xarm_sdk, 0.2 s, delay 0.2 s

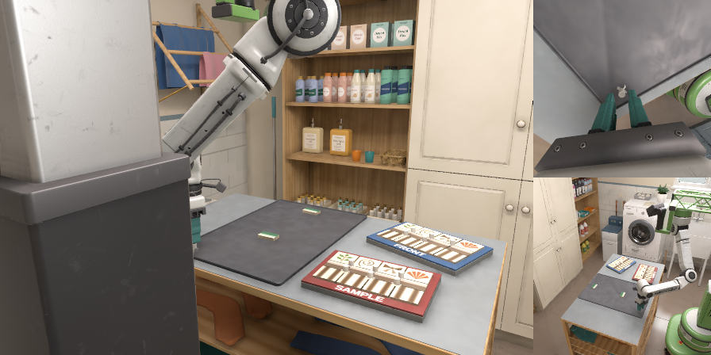R 464 412 50, 0 0 -100, -41 -91 0, 25. Base. Camera -271 -338 472, 80 55 -24, 56 -83 -2
arm.set_servo_cartesian([464.0, 412.3, 49.9, -179.9, -0.2, -24.0])
arm.set_gripper_position(223)
base.move(0.0, 0.0, 0.0)

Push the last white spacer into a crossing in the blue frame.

arm.set_servo_cartesian([463.0, 413.1, 49.0, -179.9, -0.2, -23.6])
base.move(0.0, -0.2, 0.0)
